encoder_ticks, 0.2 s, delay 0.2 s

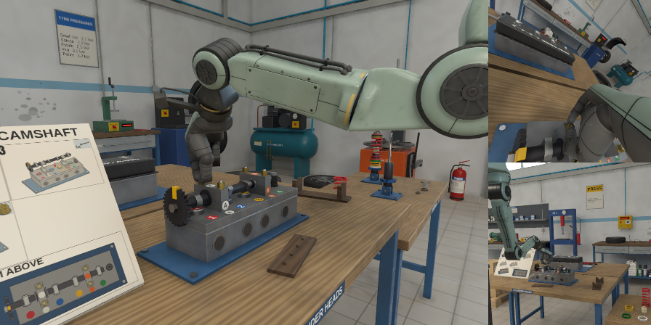R joints -31 13 94 -27 -79 45, 605 225 984, 1 0 -100, 97 -26 1, 1, tips 18 41 128, 24 68 131, 8 54 76, -13 51 68. Torso joints 827. Camera 11 483 1138, 84 -52 -17, -53 -85 -1
1697,2191,3113,1746,1147,2557,1,18,41,128,24,68,131,8,54,76,-13,51,68,827

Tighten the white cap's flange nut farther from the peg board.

1699,2192,3112,1746,1143,2558,2,18,40,128,24,69,131,8,54,76,-13,51,67,827
